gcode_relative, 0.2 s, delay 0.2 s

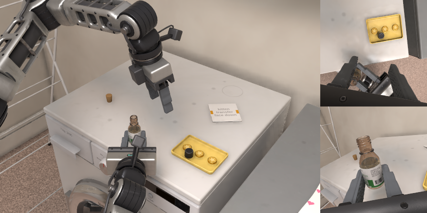R 360 305 78, 12 99 -9, 99 -12 0, 30. L 425 295 191, 22 6 -97, 38 -93 3, 57. Camera 349 -382 667, 9 80 -59, 99 -11 0

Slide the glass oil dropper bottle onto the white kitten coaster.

T1 G91 G1 X-0.1 Y0.0 Z0.0 A0.0 B0.0 C0.0 S20.6
T2 G91 G1 X-31.1 Y-0.1 Z-6.2 A1.2 B-1.6 C-2.3 S57.5
